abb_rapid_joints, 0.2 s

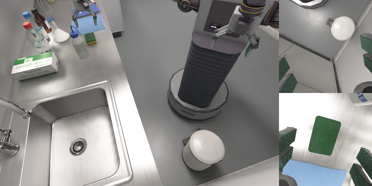R joints -7 127 -17 66 -43 78 -77, 470 -764 1028, 14 -2 -99, 73 -68 12, 100. L joints 131 26 -101 89 -54 98 -118, 506 45 1123, 0 0 -100, 0 100 0, 112. Torso joints 194. Camera 1086 -17 1529, -48 -32 -82, -47 88 -6
T_ROB_R: MoveAbsJ [-6.8,127.4,-17.4,66.4,-43.1,77.7,-76.8], vmax, fine, tool0;
T_ROB_R: g_MoveTo 99.9;
T_ROB_L: MoveAbsJ [130.5,26.2,-100.8,89.1,-54.1,98.5,-117.8], vmax, fine, tool0;
T_ROB_L: g_MoveTo 112.0;
Set_torso [193.7];

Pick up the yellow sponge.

T_ROB_R: MoveAbsJ [-6.7,127.4,-17.4,66.5,-43.1,77.8,-76.7], vmax, fine, tool0;
